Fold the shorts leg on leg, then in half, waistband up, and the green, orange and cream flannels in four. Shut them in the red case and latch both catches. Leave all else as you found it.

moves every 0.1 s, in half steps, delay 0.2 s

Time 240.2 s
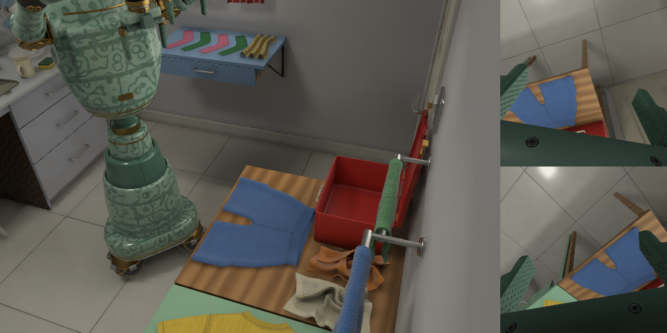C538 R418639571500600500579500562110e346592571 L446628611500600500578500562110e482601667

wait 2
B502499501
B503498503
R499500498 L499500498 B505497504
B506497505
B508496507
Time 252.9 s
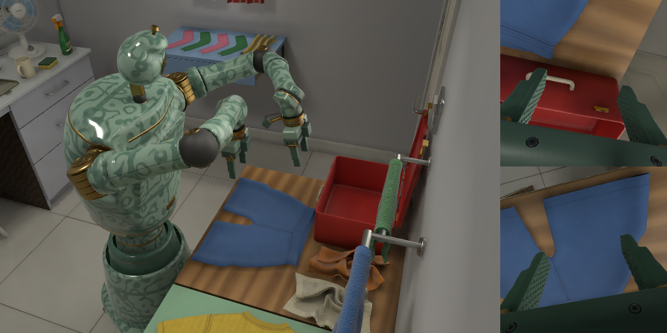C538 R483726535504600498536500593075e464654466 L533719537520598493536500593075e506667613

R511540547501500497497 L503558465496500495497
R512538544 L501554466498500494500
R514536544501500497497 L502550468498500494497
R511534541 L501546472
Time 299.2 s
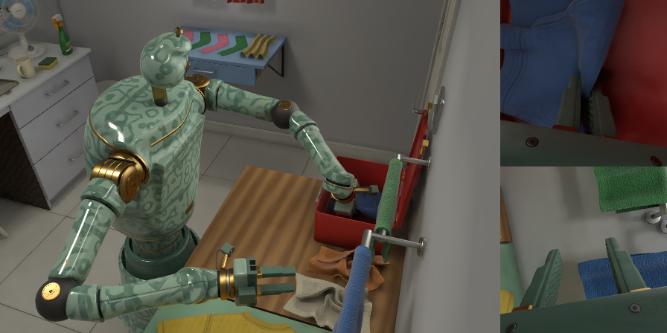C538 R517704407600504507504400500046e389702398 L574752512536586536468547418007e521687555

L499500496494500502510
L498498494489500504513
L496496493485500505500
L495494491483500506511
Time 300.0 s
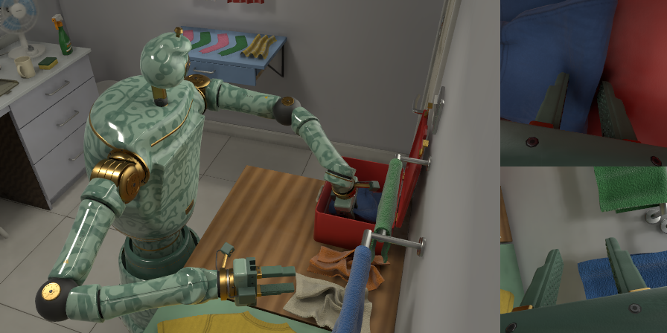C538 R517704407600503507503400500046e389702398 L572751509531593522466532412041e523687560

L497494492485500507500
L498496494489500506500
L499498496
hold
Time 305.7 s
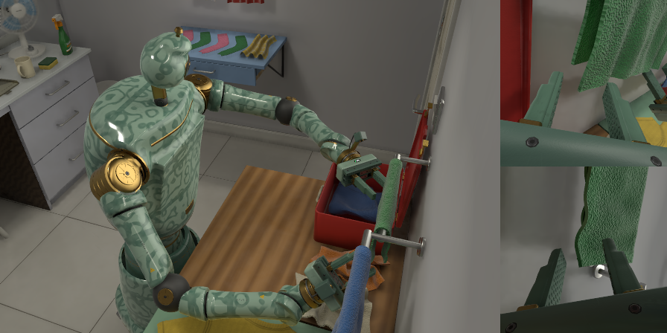C538 R557695413578437505446438556040e443731422 L576690462540500408408500460043e525699579

R501490502500500500497 L494498487
R501494502500500500497 L498498494
R498496501
hold
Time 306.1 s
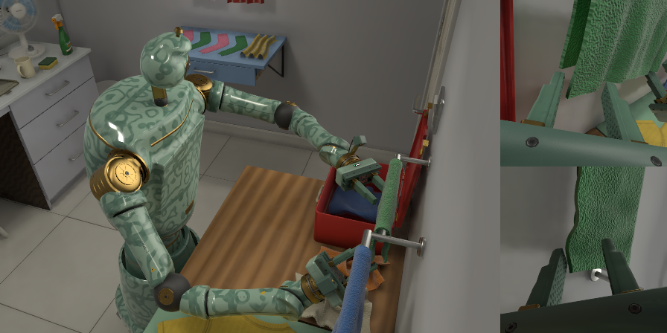C538 R558693413578437505446438556037e443730422 L576690458541501409409500459040e524700574

R498498501500500500493 L498498501500500500492
hold
hold
hold
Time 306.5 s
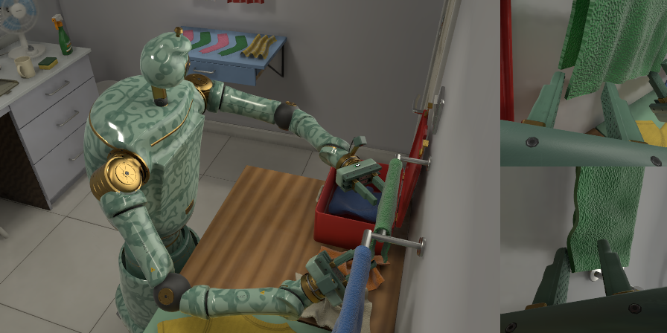C538 R558692413578437505446438556030e443730421 L576690458541501409409500459032e524700574

R498498501500500500493 L498498501499500498492
hold
hold
R498498501500500500492 L500498500498500501492
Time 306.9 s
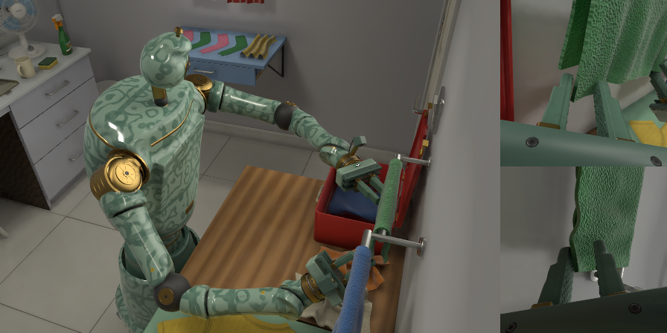C538 R558692413578437505446438556023e443730421 L576690458541500409409500459024e524701574

hold
hold
hold
R500498500500500500494 L498498501500500500493
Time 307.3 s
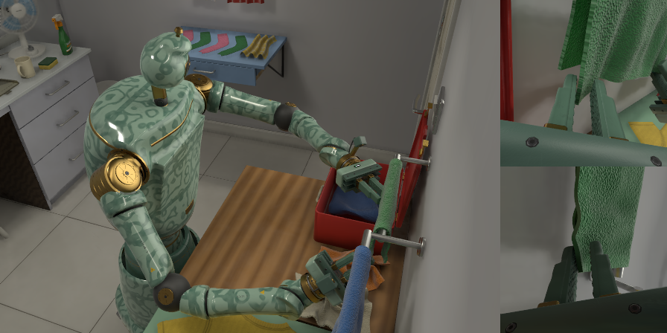C538 R557692413578437505446437556015e443730421 L576690458541499409409500459016e524701574

hold
L498498501500500500497
hold
L500500500500500500505
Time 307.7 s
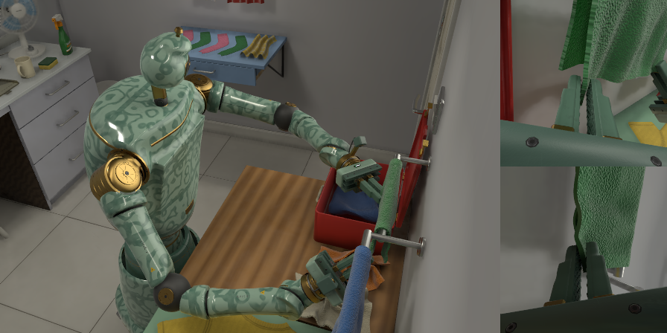C538 R558692413578437505446437556008e443730421 L576690458541500409409500459009e524701574

hold
L498498501
hold
hold
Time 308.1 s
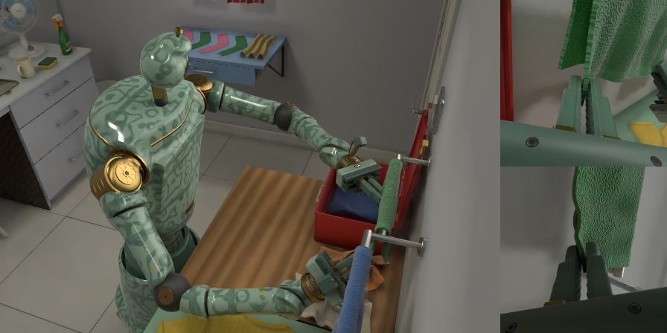C538 R558692413578437505446437556008e443730421 L576690458541500409409500459007e524701574

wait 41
R498498501500500500495 L498498501500500500495
hold
hold
hold
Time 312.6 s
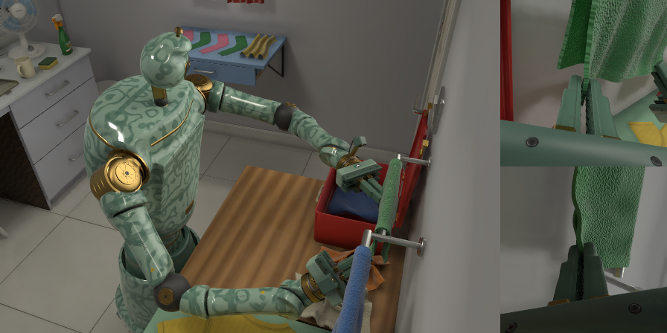C538 R558692413578437505446437556003e443730421 L576690458541500409409500459003e524701574

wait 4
R497498503503500508500 L496498501504500507500
R493498504505500515500 L492498503507500515500
R487496504506500519500 L485498507509500520500
R484496508509498522500 L482498508508500525500
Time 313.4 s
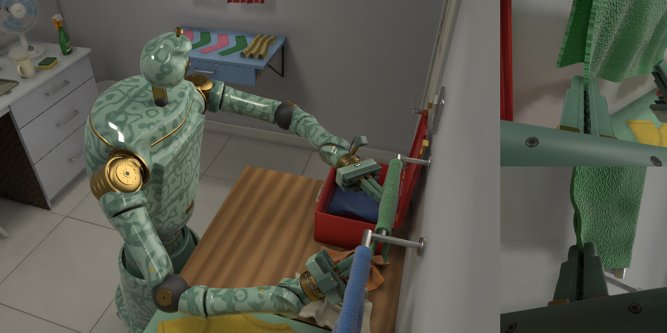C538 R557692414580441504449434555003e442730421 L575690458541503409409497459003e524700574

R482498508511498526500 L478498509509502527500e509460516
R478496511509500528500 L474498511511502526500e509456516
R477494512509500528500 L472496511511500528500
R475496513511500528500 L470496512512500530500
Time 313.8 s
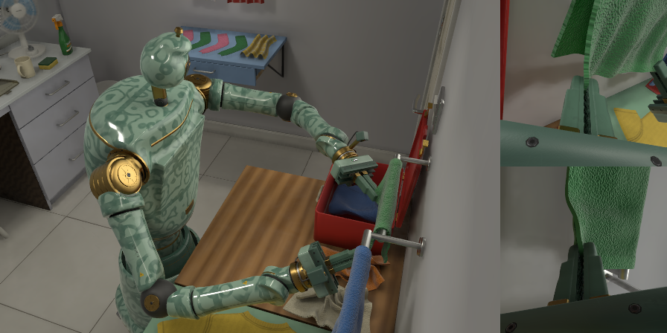C538 R554692415590456501462422550003e435733419 L571690459538516409410483459003e526694577

R474496511511500528500 L470498512512500530500
R476496510509498528500e498510513 L470498512511500528500
R476496510510498530500e503500501 L472496511512500530500
R474494511513500532500e502488487 L474494511513500532500
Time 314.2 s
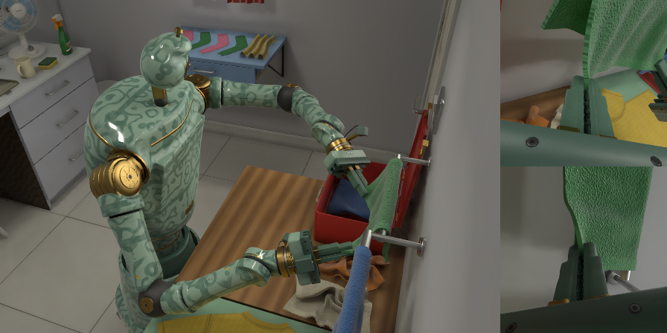C538 R548691417597476498480412543003e432738423 L565690462533532411416467457003e527686579

R474492511513500534500e504476473 L472492511513500532500
R472492511513500534500 L470488512513500532500
R470492512513500534500 L468486513513500532500
R470490512513500534500 L466484513513500532500
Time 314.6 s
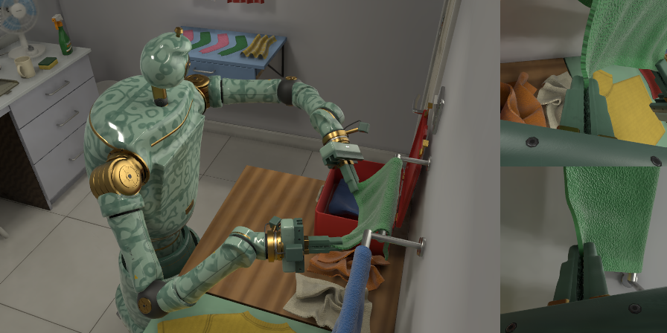C538 R543689419600500497501406535003e432736421 L559689464524547415426452453003e527680580

R468490513511500534500 L466484513513500532500
R466490513511498532500 L466486513513500532500
R466490513513498532500 L466486513513500532500
R465490514513500534500e496426457 L466486513513500532500
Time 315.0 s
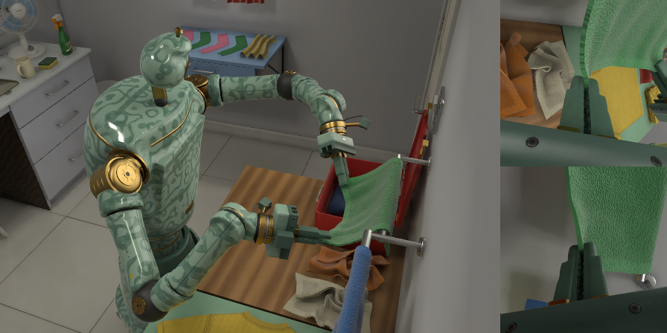C538 R536687422597525498525407526003e433726412 L552686467510559420439440448003e527675579

R463492514511500532500e490422457 L465486514511500528500
R461492515509500528500e489432468 L463488516511500526500
R461492515511500526500e495446478 L461488517509500527500
R461490515511500526500 L461488517508500525500
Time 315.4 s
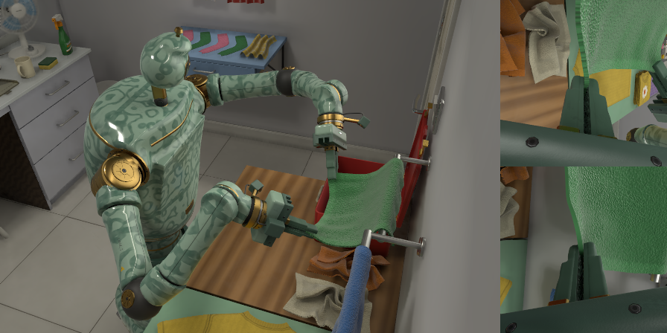C538 R528685425588547501546413518003e432710403 L544683470496567426454433442003e526670577

R461490517510498524500 L460490519510500524500
R460490519510498524500 L460488519511500526500
R460492519509500527500 L460488519511500526500
R460492519509500527500 L461490521508502525500
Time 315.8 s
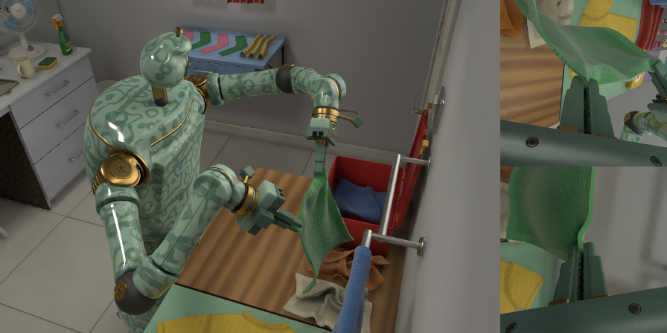C538 R520683428578563506562422511003e432700399 L535681474482570431467430437003e526668578

R460494519511500526500 L461494521509502527500
R463498521510500524500 L463496521510500524500
R463500523507500521500 L464498525508500518500
R465502528505500515500 L464502531505500515500
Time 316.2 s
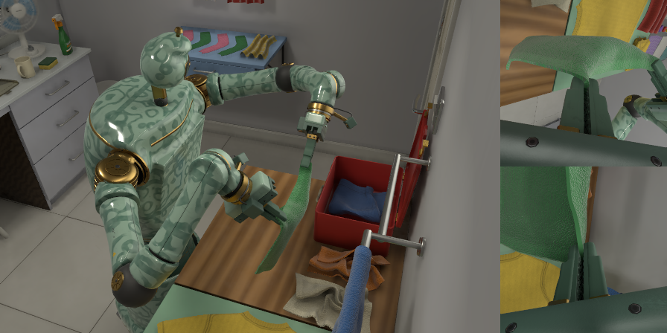C538 R511682433564576511576435505003e433691398 L527679479468570436481429432003e526668579

R466504538504500511500 L466504538504500513500
R470508544504500511500e516498505 L470506544506500513500
R472510549504498513500e524500509 L471508547506500511500
R475512551504498513500 L475510551504500511500
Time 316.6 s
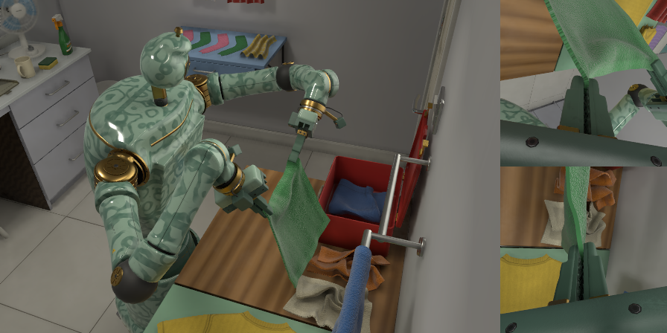C538 R503683440555582514583444503003e433688398 L519680486460569439489431429003e526670584

R478512554506500511500 L478512554504502513500
R480514553506500511500 L480512553504502513500
R483514550504500513500e524488509 L483512550506500513500
R484514547504500513500 L484512547506500511500
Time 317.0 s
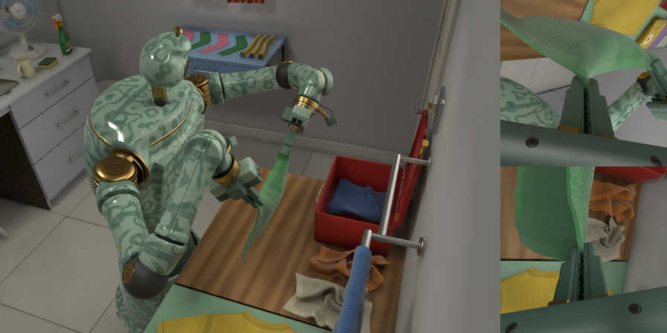C538 R498686451548586517587451502003e439688400 L514683498454567442495433426003e526673594

R488514546503500509500 L486514547503502508500
R490516546502500506500 L490516546502500506500
R492520547501500504500 L492518547502500506500
R495522548503500503500 L493520549
